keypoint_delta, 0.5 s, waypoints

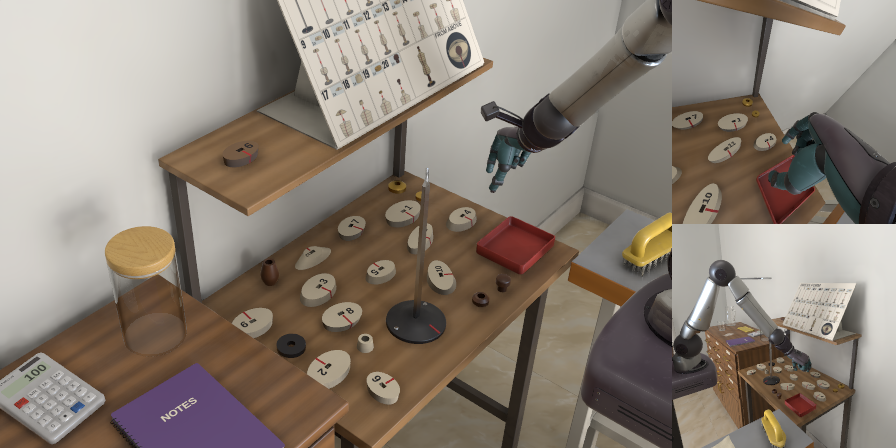R 296 890 1345, -29 96 1, 4 1 100, 30, tips 15 16 125, 15 78 125, 6 43 74, -10 40 66, -22 39 60. Base. Camera 1070, 0 60 80, 100 0 0

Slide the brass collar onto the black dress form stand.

R406616606459487564511486547t500499500i500499500m499500500r500500500l500500500 B500500500
